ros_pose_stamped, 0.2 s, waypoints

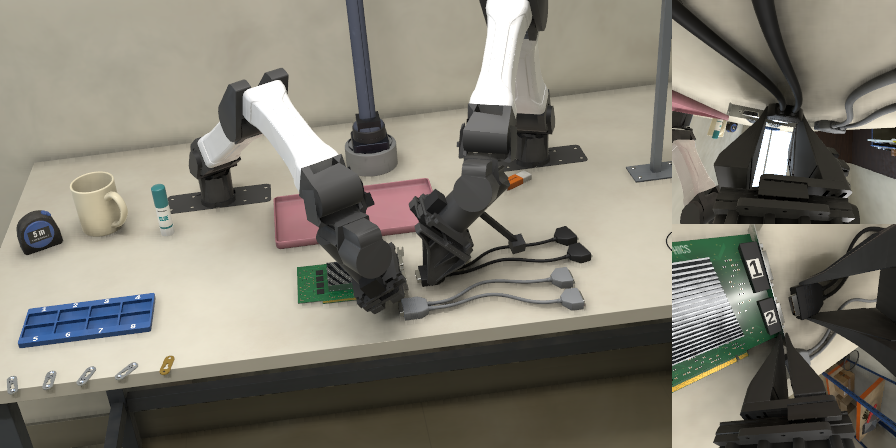R 442 0 19, -11 50 -86, 7 86 50, 6. L 409 53 14, -2 -71 -71, 100 0 -2, 39. Camera 1704 -109 916, -85 1 -52, 8 99 -10
right_pose: {position: {x: 0.4422, y: -0.0003, z: 0.0190}, orientation: {x: -0.018, y: -0.963, z: -0.261, w: 0.064}}
right_gripper: {position: 0.0055}
left_pose: {position: {x: 0.4094, y: 0.0533, z: 0.0144}, orientation: {x: 0.651, y: 0.656, z: -0.278, w: 0.263}}
left_gripper: {position: 0.0391}

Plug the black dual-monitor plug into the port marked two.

right_gripper: {position: 0.0000}
left_pose: {position: {x: 0.4125, y: 0.0473, z: 0.0143}, orientation: {x: 0.659, y: 0.646, z: -0.281, w: 0.263}}
left_gripper: {position: 0.0291}
